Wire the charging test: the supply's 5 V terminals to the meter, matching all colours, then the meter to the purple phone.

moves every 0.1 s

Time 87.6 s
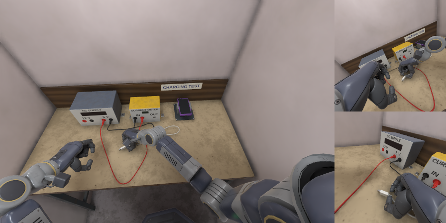C549 R449666339459589479444493582003t518534606i518560608m506543574r490540566l478539560e541631275 L432628309530593522503523403011t518471606i518435608m506456574r490460566l479461560e454632225

Rt500501500
Rt500502500i500496500
R501505497t500503500i500496500
Rt500503500i500496501
Rt500499500i500501501
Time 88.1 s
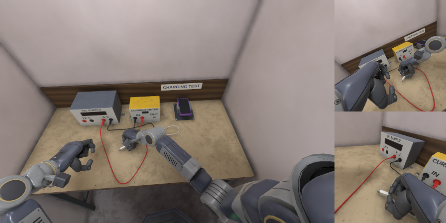C549 R449666339459589480444493582000t518535607i519553607m506543574r490540566l478539560e541631275 L432628309530593522503523403011t518471606i518435608m506456574r490460566l479461560e454632226

Rt501506496i501495497m500500499r500500499l501500499
Rt501513493i502490494m500500497r500500497l501500497
Rt502517490i502487491
R501502499t503521487i504484489m500500497r500500497
R502494499t504527481i505478482m500500497r500500497l501500498
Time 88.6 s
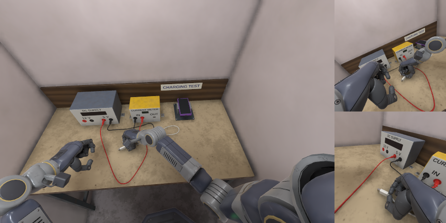C549 R449667339459589479444493582000t518536606i519552607m506543571r490540563l479539557e541631275 L432628309530593522503523403011t518471606i518435608m506456574r490460566l479461560e454632226

R503484499498501500500t504527480i505478481m500500497l501500498
R507473501494506502500t504526481i505478482m500500497r500500497l500500498 L501499499
R511470501489511505500t503523484i504480485m500500497r500500497l500500498
R513476501484515507500t502520488i503484489m500500497l500500498
R514483501480518508500t502516490i503487491m500500497r500501497l500501498
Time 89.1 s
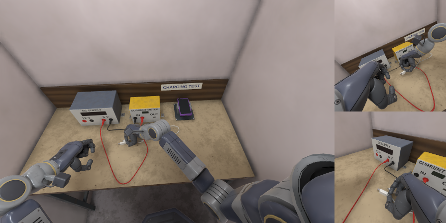C549 R452656339452584474454501589000t518537608i519552608m506544567r490540559l479539554e542631274 L432627309531593522503523403011t518471606i518435608m506456574r490460566l479461560e454632225

R514488501479519509500m500500497l500501498
R514491501479520509500i503486491l500501498
R515493501479520509500
R516494501479520509500m500501499r499501499l500501499
R517495502479520508500
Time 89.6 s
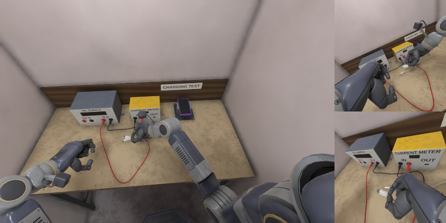C549 R460649340426558468489537592000t517537608i519552609m506544563r490541557l478541551e544632269 L432627309531593522503523403011t518471606i518435608m506456574r490460566l479461560e454632225

R517497502479520508500
R517499502479520508500i503486490r500502500
R517499502479520508500
R517500502479520508500
R517501502480520508500
